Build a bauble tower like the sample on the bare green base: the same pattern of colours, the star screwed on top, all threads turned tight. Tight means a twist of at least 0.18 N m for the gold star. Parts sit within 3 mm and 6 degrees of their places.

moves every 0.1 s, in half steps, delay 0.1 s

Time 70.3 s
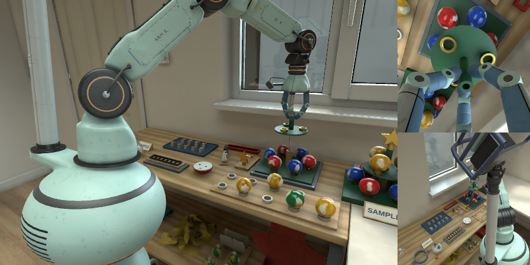C518 R583556460499600503556498583010t500488646i514506646m489506646e508460430

Rt502510495
Rt502510495
R500500500t502510495i483490490
R500508500t502510495
R500518500t502510495
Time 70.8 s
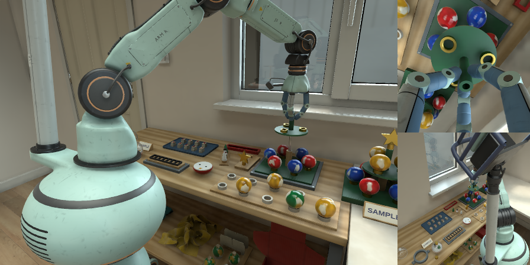C518 R583556460499600503556498583010t500488646i514506646m489506646e508460430

R500530500t502511495
R500538500502502499500t502511494i483491490
R502546499t502511494m513493492
R501550497t502511494
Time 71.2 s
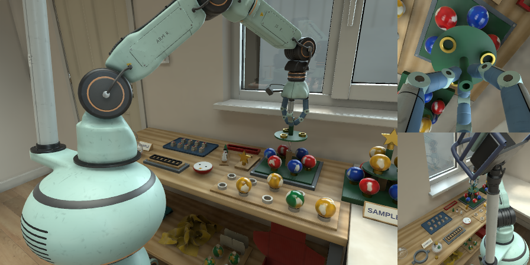C518 R583562460499600503556498583010t500488646i514506646m489506646e510462430

R500546500t502510495
R500536500t502510495
R500526500500502500500t502510495
R500518500t502510494
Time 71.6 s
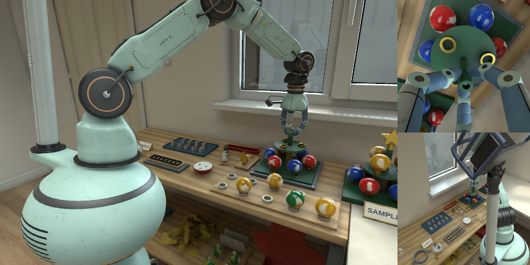C518 R583572459499600503556498582010t500488646i514506646m489506646e512467432

R500512500t502510494
R500506500t502510494
Rt502511495
Rt502511495
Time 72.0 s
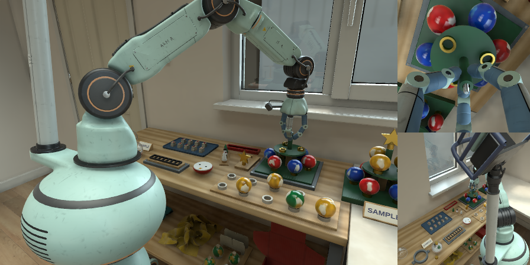C518 R583575459499600503557498582010t500488645i514506646m489506646e513468432

Rt502510495
Rt502511495
Rt501508496i487493493m510495495
Rt500503499i495497498m504498498
R500498500t500499500i501501500m499501500
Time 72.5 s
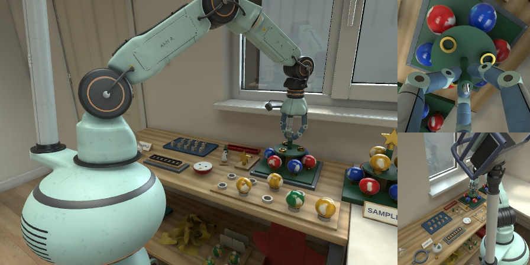C518 R583575459499600503557498582010t500488646i514506646m489506646e513468432

R500496500t500497500i503502500m497502500
R500494500t500495500i504502500m496502500
R500484500t500483500i514509499m484509500
R499472498t500477500i521513499m477513500
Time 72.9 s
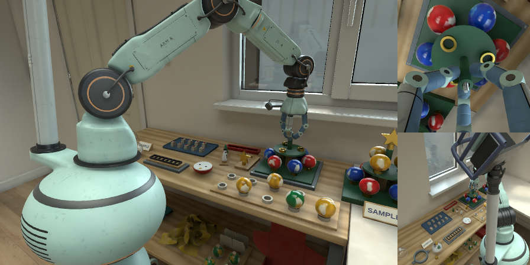C518 R583575460499600503557498582017t500485646i517508647m487508646e513468432

R491454494t500477500i517511500
R478444488
R455462472i504503500m495503500
R436488454498500501500
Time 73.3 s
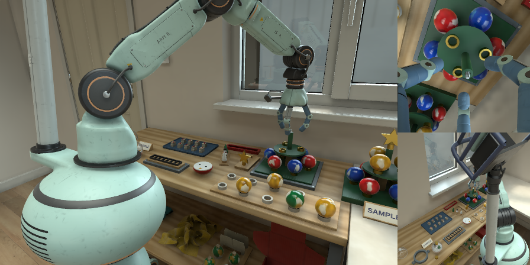C518 R581566458500600503557497582064t500460646i535519647m466520646e509462430

R435514442
R442532438498500501500
R451544434
R458550434497500499500
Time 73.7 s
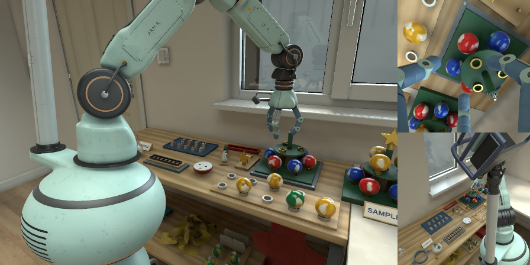C518 R568567446500600503557498582068t500458646i537521646m464521646e502452425

R465556430496500501500
R473554431
R482552437
R491546446
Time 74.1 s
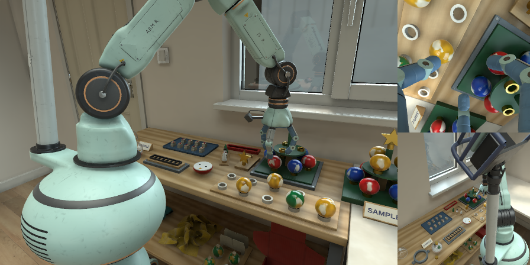C518 R560579431499600501557499582068t500458646i537521646m464521646e503451421

R496538462497500499500
R499528477
R501514490
hold
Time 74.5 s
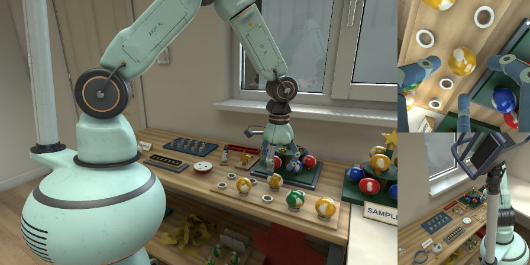C518 R559588422500600500557500582068t500458646i537521646m464521646e507455418

hold
hold
R498522501t500505500i496498500m504498500
R498542501
R501544502i496498500m504498500
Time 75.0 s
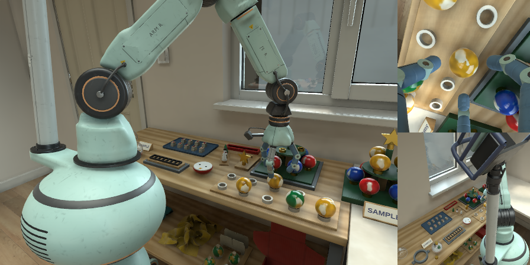C518 R558590422500600500557500582067t500459646i536521646m465520646e509456419

R500536500t500505500i496498500m504498500
R500520500i496498500m504498500
Rt500505500i496498500m504498500
Rt500504500i496498500m504498500
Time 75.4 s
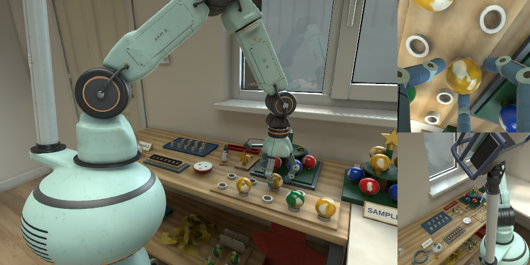C518 R558598422499600500557500582055t500465646i531518646m469518646e513461419

Rt500504500i496498500m504498500
Rt500504500i496498500m504498500
Rt500499500i496498500m499500500
Rt500501500i499500500m501499500
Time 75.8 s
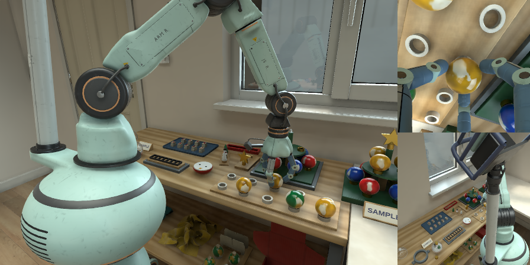C518 R558597422500600500557500582047t500469647i527516647m473517647e513461419

Rt500506498i494496498m507495498
R500498500t500512496i488493495m514491495
R500482500t500515495i484490493m518490493
R495464503m517490493
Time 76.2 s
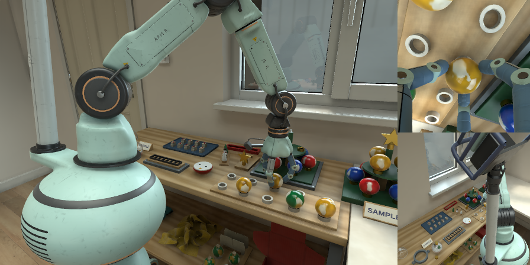C518 R558597422500600500557500582045t500470646i526515646m473516647e513461419

R481454522500502500500
R467450544t500513496
R458454564500502500500
R458458578500504500500
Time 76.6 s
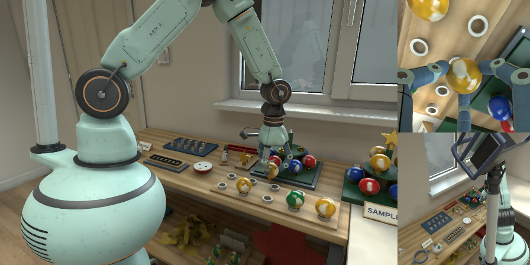C518 R555588427500600500558500582044t500470646i526515646m474516646e505453421

R469460590
R484464595501504502500
R505468593
R524468594501504502500
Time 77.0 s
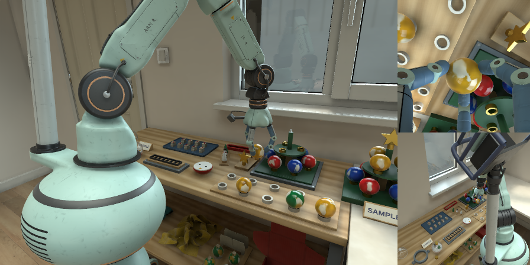C518 R548579446500600500560500580044t500470646i526515646m474516646e496448428

R549472585
R570476569500502500500
R585482552502504499500
R593486534
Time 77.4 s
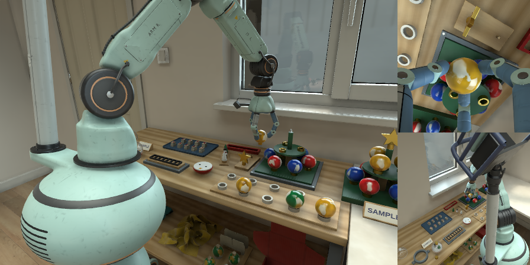C518 R558573464499600499562501579044t500470646i526515646m474516646e499454435

R592492518502502499500
R579496510502502499500
R563496504
R543498500502502499500
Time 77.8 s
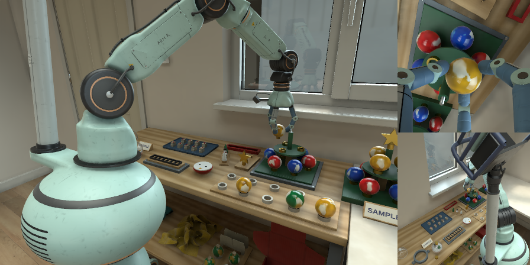C518 R577571470499600500564501577044t500470646i526515646m474516646e508465437

R522500500
hold
hold
hold
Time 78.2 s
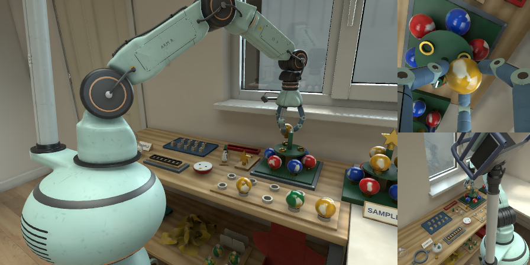C518 R582570470499600501564500577044t500470646i526515646m474516646e512469437

R500502500
R500506500
R498510501
R499510503
R501510502
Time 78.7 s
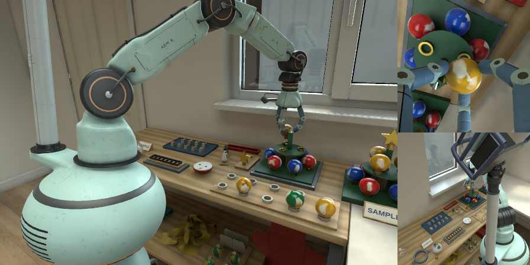C518 R582572470500600501564500577044t500470646i526515646m474516646e512470437

R500512500
R500512500
R500510500i485492494m516489493
R500510500
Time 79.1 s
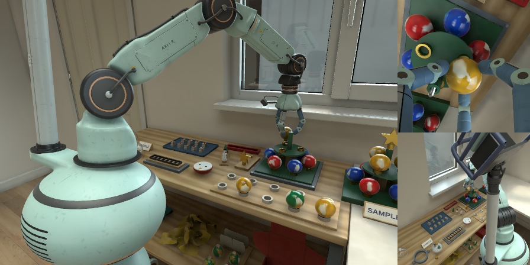C518 R582574470500600501564500577044t500470646i526515646m474516646e513471437

R500510500
R500510500
R500510500
R500510500
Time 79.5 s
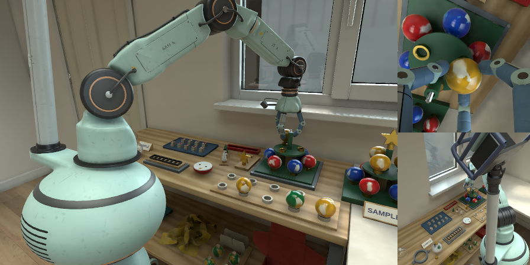C518 R583576470500600501564500577044t500470646i525515646m474516646e513472438

R500508500
R500506500
hold
hold
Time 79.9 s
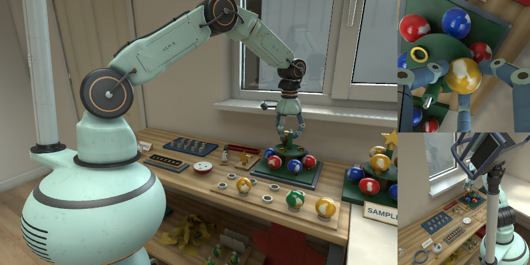C518 R583578470500600501564500577044t500470646i525515646m474516646e514473438

hold
R500498500t500507498i492495498m508494497
Rt500499500i499500500m501500500
R500498500t500498500i502501500m498501500
R500494500t500496500i503502500m497502500
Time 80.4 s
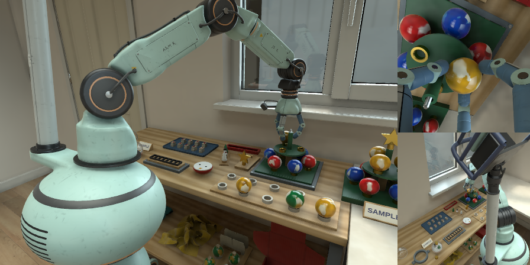C518 R582578470500600501564500577046t500469647i526516647m473516647e514473438

R500482500t500490500i509505500m491505500
R499468498t500489500i510505500m491505500
R493446493t500493500i507504500m494503500
R484430484
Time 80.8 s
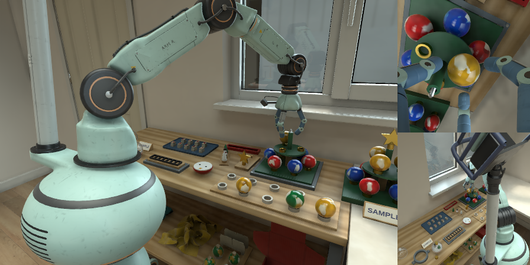C518 R582573470500600501564500577065t500459647i534520647m465521647e513471437

R467434465
R450450447
R438474436498500501500
R432500430
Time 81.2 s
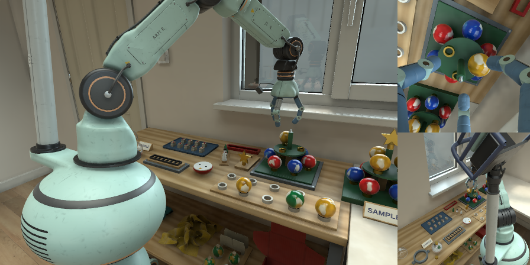C518 R574560461500600501564499577068t500458647i536521646m464521647e504457432

R433520429
R433532429
R434538431
R437542434
